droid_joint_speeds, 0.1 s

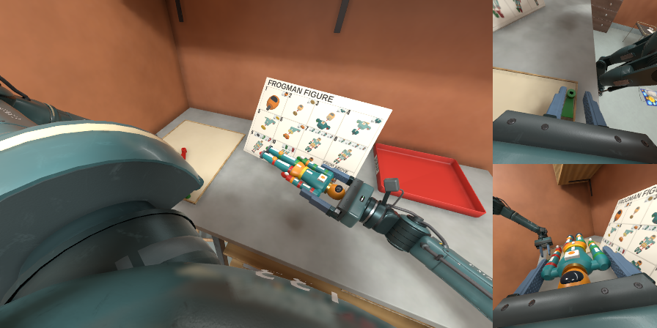R joints 62 14 -91 76 2 35 -121, 437 174 156, -10 99 6, 99 10 1, 102. L joints 65 111 -114 88 -18 70 -134, 191 496 61, 29 -75 -60, -93 -36 1, 33. Torso joints 394. Base. Head 47 44. Camera 86 60 526, 49 53 -69, 73 -68 0

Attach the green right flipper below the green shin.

[0.00, 0.00, 0.00, -0.01, 0.00, 0.01, 0.00, 0.17, -0.05, 0.04, 0.10, 0.10, -0.10, -0.10, 0.10, 0.70, 0.001, 0.000, 0.000, 0.00, 0.00, 0.00]
